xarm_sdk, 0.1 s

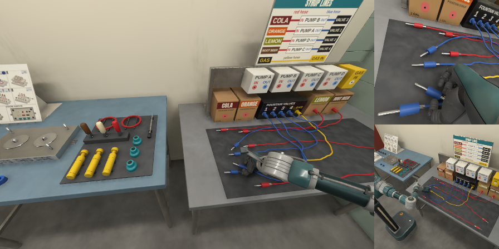R 446 -305 2, 8 26 -96, 84 -53 -8, 17, tips 17 25 106, 17 69 107, 6 44 75, -10 40 66, -22 39 60. Base. Head -6 41. Camera 135 -12 564, 75 -8 -66, -10 -99 0
arm.set_servo_cartesian([445.7, -305.0, 1.5, -175.5, -15.0, 56.6])
arm.set_gripper_position(148)
arm.move_thumb(17.3, 24.6, 106.1)
arm.move_index(17.2, 68.9, 107.0)
arm.move_middle(6.0, 43.7, 74.5)
arm.move_ring(-9.5, 40.4, 65.6)
arm.move_little(-21.7, 38.6, 59.8)
base.move(0.0, 0.0, 0.0)
head.move(-5.9, 41.0)

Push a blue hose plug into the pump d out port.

arm.set_servo_cartesian([445.7, -304.8, 1.2, -175.5, -15.1, 56.7])
arm.set_gripper_position(153)
arm.move_thumb(17.3, 24.0, 106.6)
arm.move_index(17.2, 68.9, 108.0)
arm.move_middle(6.0, 43.7, 74.6)
arm.move_ring(-9.5, 40.3, 65.3)
arm.move_little(-21.6, 38.6, 59.8)
head.move(-5.9, 41.1)
